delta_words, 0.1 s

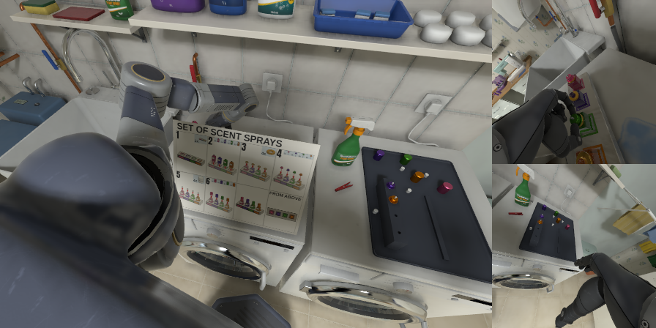R 461 422 -49, 0 100 0, 63 0 78, 96, tips 15 -12 123, 21 106 124, 4 106 125, -13 107 122, -28 104 102. L -105 598 606, 0 100 0, 95 0 -30, 6, tips 16 -32 106, 21 -61 108, 7 -45 69, -10 -41 62, -22 -41 55. Base. Head 39 52. Camera 677, 0 79 62, 100 0 0

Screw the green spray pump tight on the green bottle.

R right 0t500500500 L down 1 tipaway 0 close 6t498493498i500507497m500500499r500500500l501500499 B500500500
